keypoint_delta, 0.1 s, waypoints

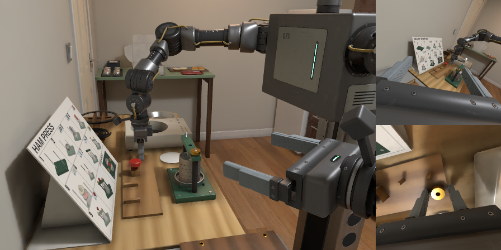R -171 501 1046, 0 100 0, -18 0 98, 44. L 104 186 394, -70 7 71, 71 -9 70, 110. Camera 1364, 1 34 94, 100 -2 0

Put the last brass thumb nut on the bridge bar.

R500500500496499524505499476 L500500500
